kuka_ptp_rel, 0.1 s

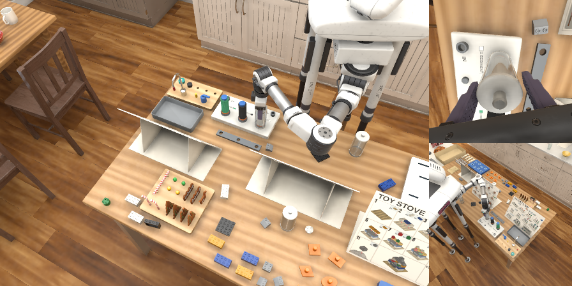R joints 19 94 82 127 82 95 126, 292 -378 982, 1 0 -100, 100 -4 1, 65. Torso joints 661. Base. Camera 1329 -351 2249, -55 -14 -82, -14 99 -8

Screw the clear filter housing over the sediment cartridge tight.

PTP_REL {A1 -0.24, A2 0.94, A3 0.46, A4 0.20, A5 -0.17, A6 -0.85, A7 -11.68}
